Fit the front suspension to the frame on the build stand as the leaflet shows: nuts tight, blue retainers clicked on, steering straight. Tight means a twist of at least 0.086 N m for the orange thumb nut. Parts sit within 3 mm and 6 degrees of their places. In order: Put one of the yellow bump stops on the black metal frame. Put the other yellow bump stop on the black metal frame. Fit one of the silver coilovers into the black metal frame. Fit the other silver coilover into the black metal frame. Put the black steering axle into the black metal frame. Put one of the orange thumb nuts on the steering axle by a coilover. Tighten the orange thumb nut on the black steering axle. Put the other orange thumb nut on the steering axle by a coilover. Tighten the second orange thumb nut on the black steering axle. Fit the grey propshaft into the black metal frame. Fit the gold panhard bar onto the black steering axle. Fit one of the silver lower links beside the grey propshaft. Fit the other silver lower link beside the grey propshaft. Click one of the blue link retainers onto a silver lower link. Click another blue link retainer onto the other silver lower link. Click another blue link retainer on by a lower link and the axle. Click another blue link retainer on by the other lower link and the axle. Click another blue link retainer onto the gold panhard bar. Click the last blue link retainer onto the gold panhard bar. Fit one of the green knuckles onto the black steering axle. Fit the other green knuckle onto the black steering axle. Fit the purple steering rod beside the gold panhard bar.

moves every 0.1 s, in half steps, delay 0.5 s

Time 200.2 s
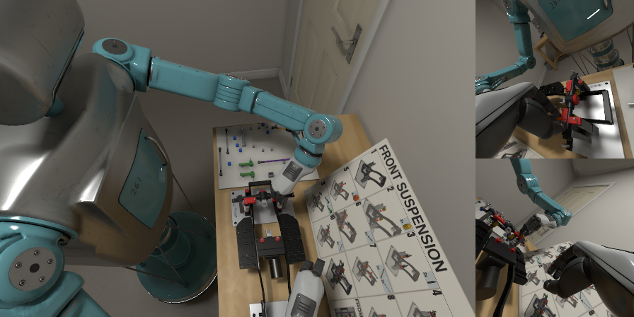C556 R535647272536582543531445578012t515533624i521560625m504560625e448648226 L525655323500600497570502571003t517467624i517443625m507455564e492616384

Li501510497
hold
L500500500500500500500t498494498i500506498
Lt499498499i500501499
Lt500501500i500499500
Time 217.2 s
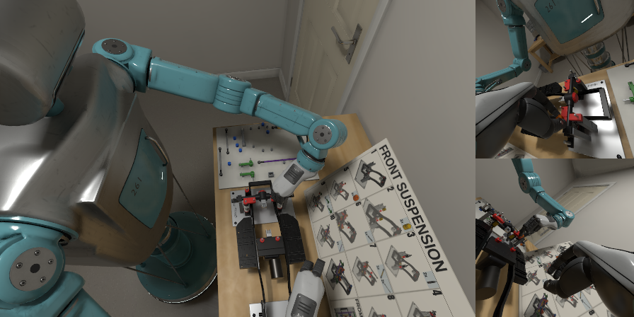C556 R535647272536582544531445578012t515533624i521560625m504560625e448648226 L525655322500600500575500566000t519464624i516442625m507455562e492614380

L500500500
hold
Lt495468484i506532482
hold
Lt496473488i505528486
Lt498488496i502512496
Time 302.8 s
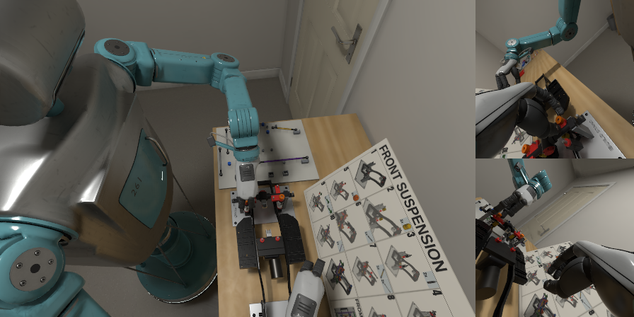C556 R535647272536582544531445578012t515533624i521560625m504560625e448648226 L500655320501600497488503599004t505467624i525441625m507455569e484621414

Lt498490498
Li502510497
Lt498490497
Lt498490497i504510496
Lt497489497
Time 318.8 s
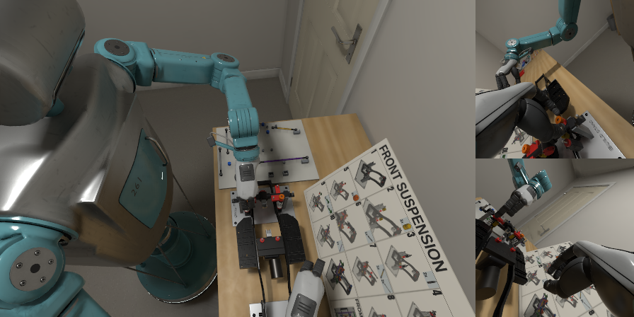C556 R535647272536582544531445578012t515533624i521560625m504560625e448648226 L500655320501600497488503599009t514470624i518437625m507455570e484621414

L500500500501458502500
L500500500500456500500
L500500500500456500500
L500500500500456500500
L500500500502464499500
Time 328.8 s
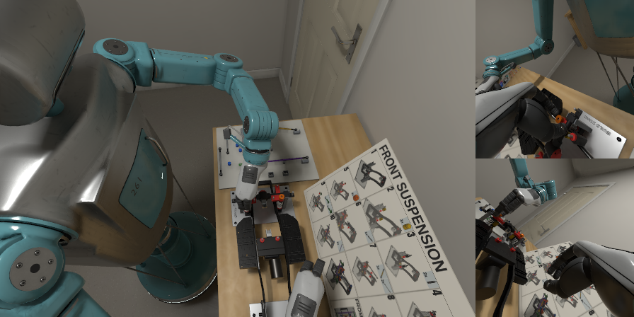C556 R535647272536582544531445578012t515533624i521560625m504560625e448648226 L501655320500600501522499598010t516471624i515435625m506457574e487618410

L500500500500454500500
L498500501500454500500e497504504
L498500501500454500500
L500500500500454500500
L499500498500456500500
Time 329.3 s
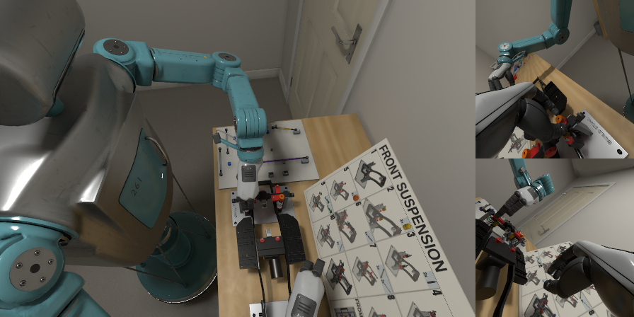C556 R535647272536582544531445578012t515533624i521560625m504560625e448648226 L501655320500600500494500600010t516471624i515435625m506457574e485619413

L499500498500458500500
L500500500500472500500
hold
hold
hold
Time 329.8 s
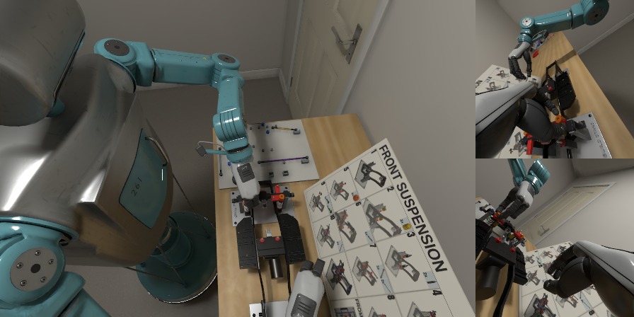C556 R535647272536582544531445578012t515533624i521560625m504560625e448648226 L500655320500600500454500589010t516471624i515435625m506457574e484621413

hold
hold
hold
Lt499496500i500504500
hold
hold
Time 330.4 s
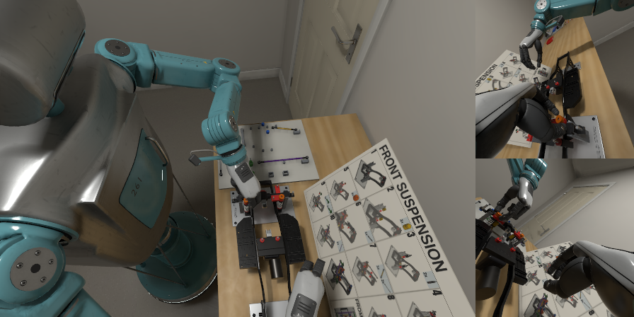C556 R535647272536582544531445578012t515533624i521560625m504560625e448648226 L500655320500600500437500578010t516471624i515435625m506457574e484623411

Lt500497500i500504500
Lt500497500i500504500
Lt500497500i500504500
Lt501496499i501505499
Lt502483494i503518493m500500498
Lt504471486i506529485m500500497
Lt504467483i507532482m500500497
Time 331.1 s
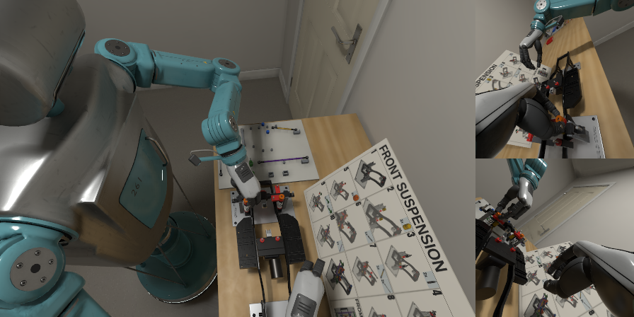C556 R535647272536582544531445578012t515533624i521560625m504560625e448648226 L500655320500600500437500578004t515467624i516439625m506457574e484623411

Lt504467484i507532483m500500497
Lm500500497
Lm500500497
Lm500500497
hold
L500500500500502500500m500500497
L500500500500508500500
L500500500500516500500
L500500500500520500500m500500497
L500500500500520500500
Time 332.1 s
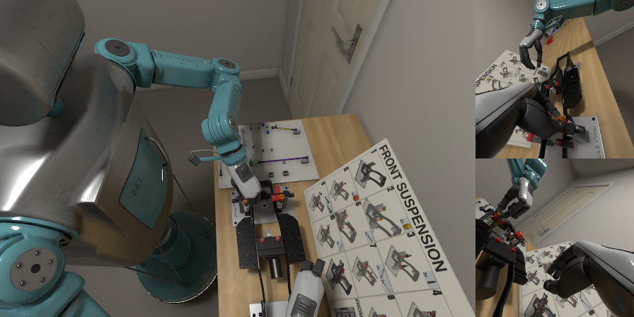C556 R535647272536582544531445578012t515533624i521560625m504560625e448648226 L501655320500600500437500578000t515464624i516442625m506456568e484623411

L499500498500520500500
L499500498500520500500m500499499
L499500498500520500500
L498500501500520500500
L497500499500514500500
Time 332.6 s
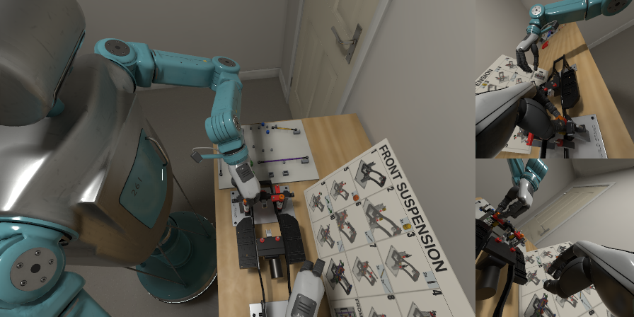C556 R535647272536582544531445578012t515533624i521560625m504560625e448648226 L501655320500600500445500583000t516464624i516442625m506456565e484622412

hold
hold
Lt499468484i507532482
hold
hold
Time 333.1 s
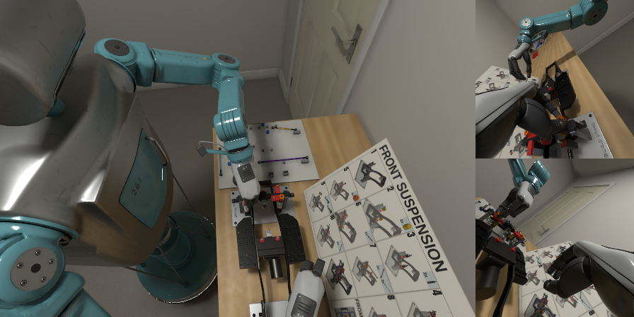C556 R535647272536582544531445578012t515533624i521560625m504560625e448648226 L501655320500600500460500592000t518464624i516442625m507455563e484621414

hold
L497500499501508502500
L497500499501518502500
L497500499500522500500
L497500499500524500500
L497500499500524500500
L497500499500522500500t498468484i507533482
L497500499500514500500
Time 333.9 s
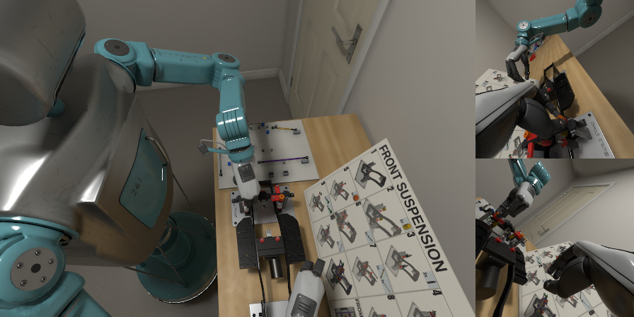C556 R535647272536582544531445578012t515533624i521560625m504560625e448648226 L501655320500600500464500593000t518464624i516442625m507455563e484620414

hold
hold
hold
hold
hold
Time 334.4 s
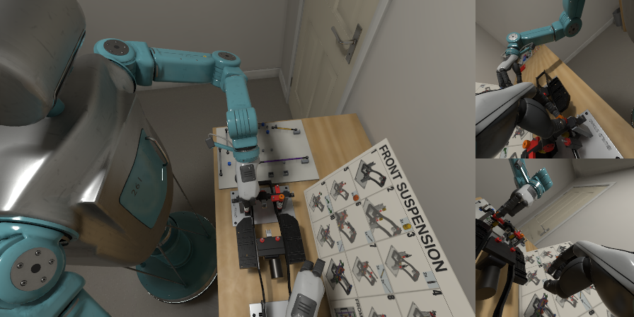C556 R535647272536582544531445578012t515533624i521560625m504560625e448648226 L501655320500600500484500599000t518464624i516442625m507455563e485619414

hold
Lt497468484i507533481
hold
hold
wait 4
Lt498483494i504518493
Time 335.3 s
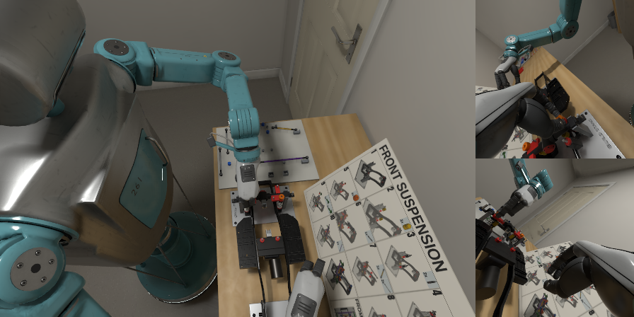C556 R535647272536582544531445578012t515533624i521560625m504560625e448648226 L501655320500600500486500599000t518464624i516442625m507455563e485619414

Lt501500500i500501500
Lt500501500i499499500
Lt500501500i498499500
Lt500501499i499498499
Lt500502499i500498499
Lt499505500i499495500m500501504
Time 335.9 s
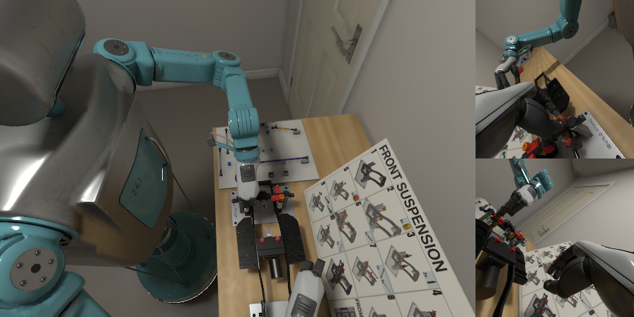C556 R535647272536582544531445578012t515533624i521560625m504560625e448648226 L501655320500600500486500599001t517465624i518442625m507455563e485619414

hold
Lt499503501i500498501m500501508
Lt499501500
Lt499500500i500501500
Lm500499503
L501496502m500500502
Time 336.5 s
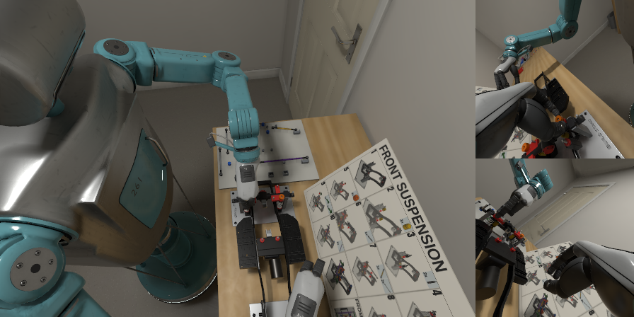C556 R535647272536582544531445578012t515533624i521560625m504560625e448648226 L500655320500600500486500599007t517468624i516438625m507456563e485619414

L501488502m500500502
L502480499m500500502
L502472499
L500470500
L500472500
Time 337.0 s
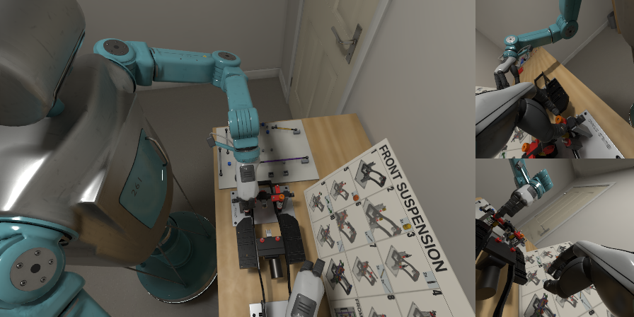C556 R535647272536582544531445578012t515533624i521560625m504560625e448648226 L500655320500600500486500599011t516471624i515435626m507457571e485619414

L500482500e504484500
L500492500501500502500
hold
hold
hold
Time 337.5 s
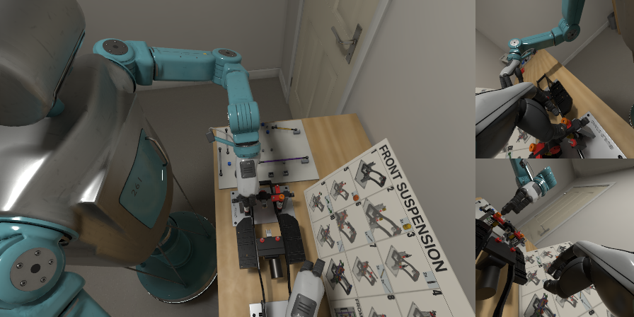C556 R535647272536582544531445578012t515533624i521560625m504560625e448648226 L501650320500600500486500599011t515471624i515435626m507456574e486616413

B499499500
B492495500
B479488499
B466481498
B458476498
B457475498
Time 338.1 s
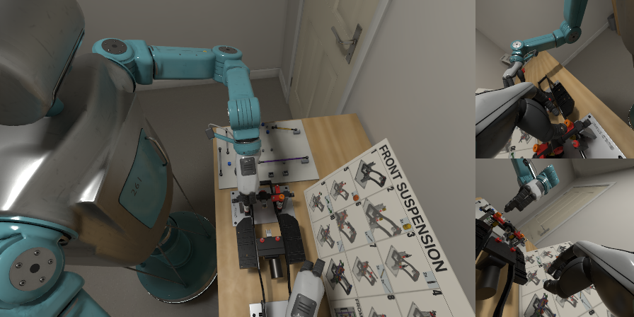C556 R535647272536582544531445578012t515533624i521560625m504560625e448648226 L501647320499600500486500599011t515471624i515435626m507456574e487614413

B462479498
B473485499
B488493500
hold
hold
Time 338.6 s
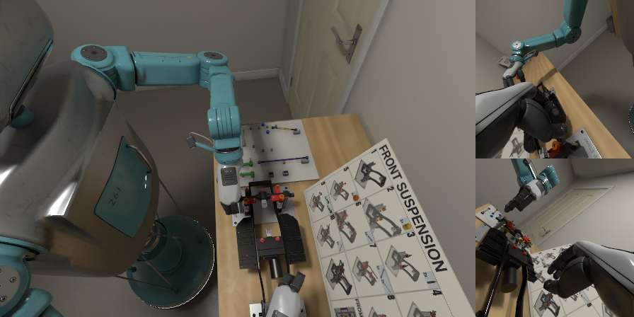C556 R521647264536582543531445578012t515533624i521560625m504560625e434648219 L487647312499600500486500599011t515471624i515435626m507456574e474614406

hold
hold
hold
hold
hold
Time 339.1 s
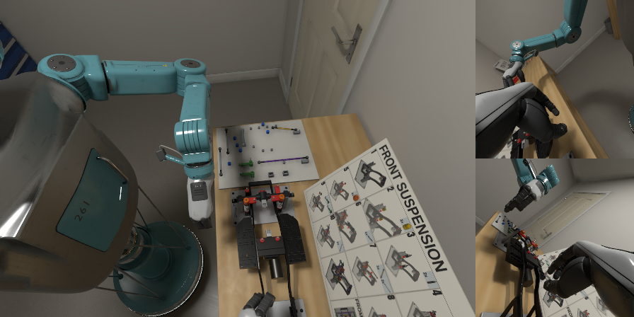C556 R509647256537582543532445577012t515533624i521560625m504560625e421648212 L475647305500600500487500599011t515471624i515435626m507456574e462614399

hold
L504502518500488500500i500502499
L509502538500476500500t500499500i500501499
L512504554500468500500
L515506564500466500500i500499500
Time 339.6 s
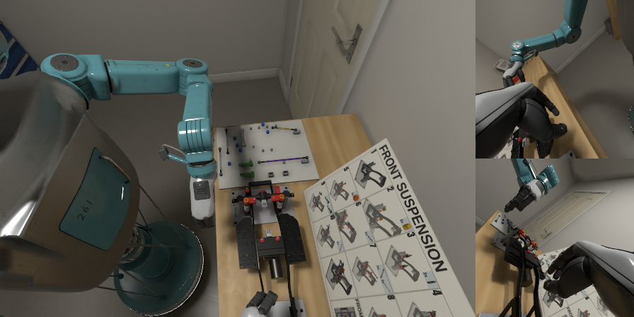C556 R509647257537582543532445578012t515533624i521560625m504560625e422648212 L475647306499600500487500599011t515471624i515435626m507456574e462614399

L515506570500464500500
L517506574500464500500
L518508576500464500500
L519508577500464500500
L520508579502464499500
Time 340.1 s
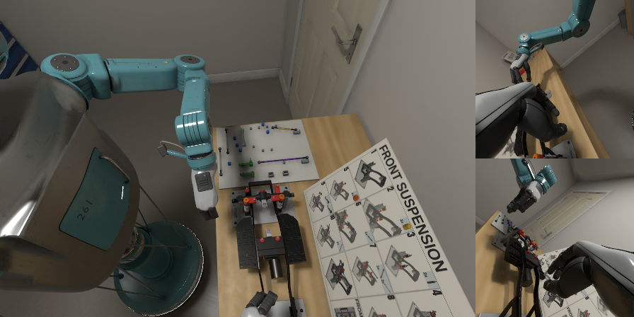C556 R509647257537582543532445577012t515533624i521560625m504560625e422648212 L477648312500600500472500596009t516471624i515437625m507456574e459614405

L520508581502464499500
L518510580500464500500
L518510580501464502500
L520510581501464502500
L520510581500464500500
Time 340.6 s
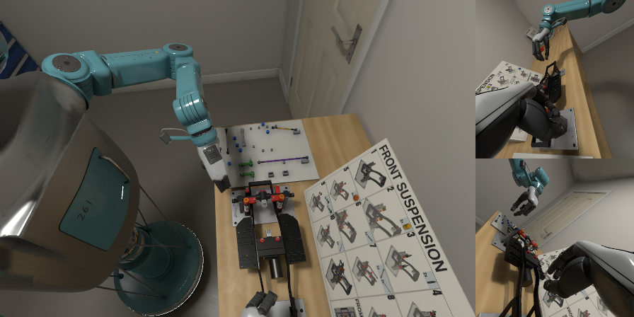C556 R509647257537582543532445577012t515533624i521560625m504560625e422648212 L482650332500600499443500582010t516471624i515436625m507456574e448614421

L520512579502464499500e457480531
L518512580502464499500e460478528
L520512579502464499500e463480524
L519514577500464500500
L518516576500464500500
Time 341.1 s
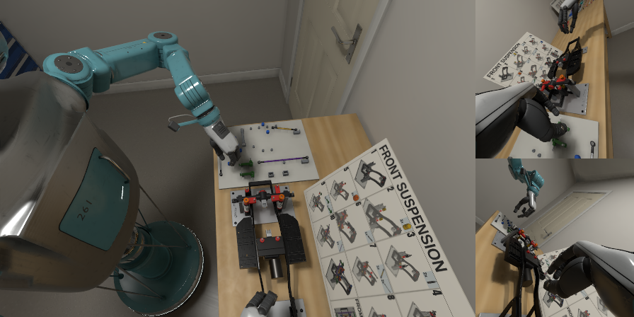C556 R509647257537582543532445577012t515533624i521560625m504560625e422648212 L487652353499600500419500559010t516471624i515436625m507456574e435611433

L518518576500464500500
L518520571502464499500
L517522565502464499500
L514528553502470499500
L510532540500476500500
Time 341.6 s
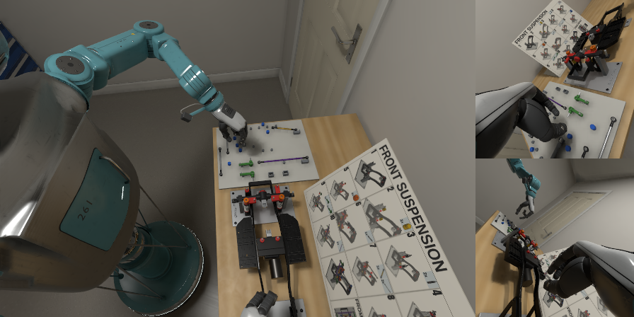C556 R509647257537582543532445578012t515533624i521560625m504560625e422648212 L492655374500600500404500529010t516471624i515436625m507456574e424606440

L504532522500486500500
L501526506
L500516500
hold
hold
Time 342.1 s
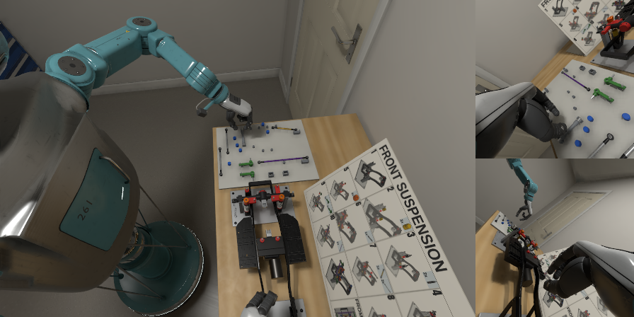C556 R509647257537582543532445578012t515533624i521560625m504560625e422648212 L497661392500600500400500498010t516471624i515436625m507456574e419605442

hold
hold
hold
hold
L500520500500498500500
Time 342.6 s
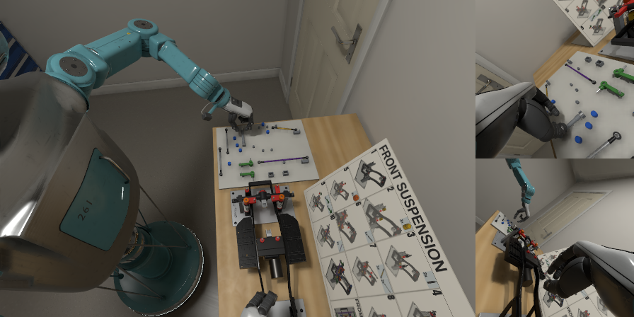C556 R509647257537582543532445578012t515533624i521560625m504560625e422648212 L497667395500600500400500492010t516471624i515436625m507456574e419606442

L502540499
L502546499
L500540500
L500530500
L500520500
L500510500
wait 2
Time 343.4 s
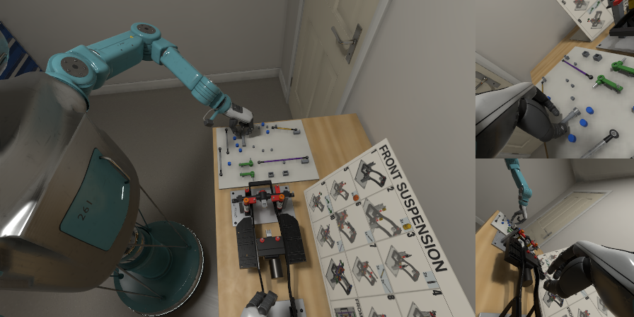C556 R509647257537582543532445578012t515533624i521560625m504560625e422648212 L497674395500600500400500491010t516471624i515436625m507456574e420609441

hold
Lt500498500i500501500
Lt500496500i500503500
hold
Lt499496500i500503500
Lt499496500i500503500
Li500503500
Lt500496500i500503500
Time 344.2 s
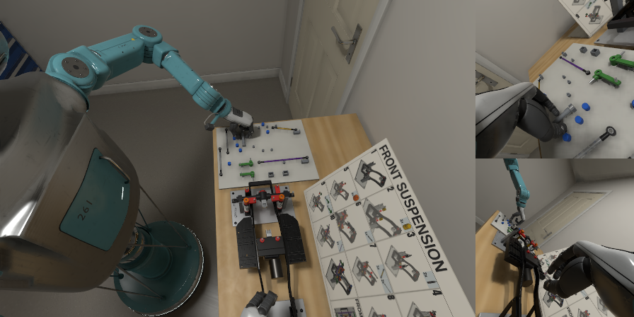C556 R509647257537582543532445578012t515533624i521560625m504560625e422648212 L497678395500600500400500491009t516470624i515436625m507456574e420611440

Lt500496500i500503500
Lt500496500i500504500
Lt500498499i500502499
Lt501495498i501506498m500500497
Lt501494497i501507497
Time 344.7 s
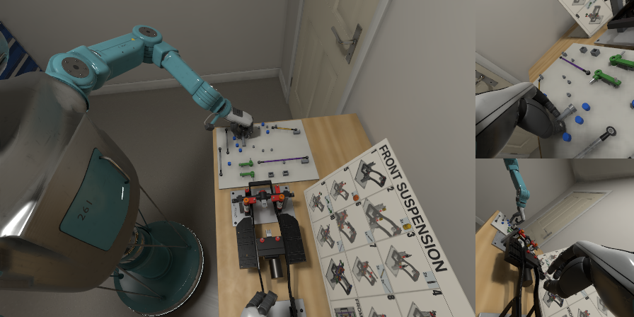C556 R509647257537582543532445578012t515533624i521560625m504560625e422648212 L497678395500600500400500491001t515464624i516441625m507456574e420611440

Lt501493498m500500497
Lm500500497
Lm500500497
Lm500500497
Lm500500497
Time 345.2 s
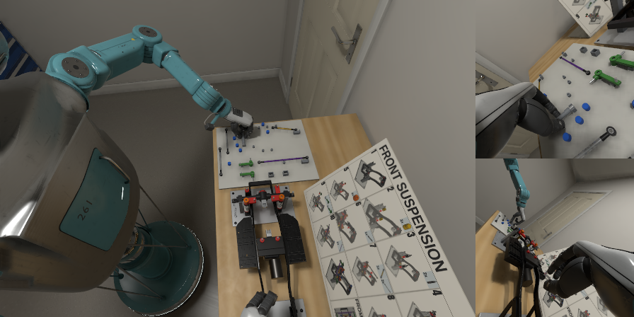C556 R509647257537582543532445578012t515533624i521560625m504560625e422648212 L497678395500600500400500491000t515463624i516442625m507456574e420611440

hold
R505500502 L501488497m500500497
R512500507 L502470495
R519500511 L505456478m500500497
R521500512 L509452454
R524500513 L514452427e550514474
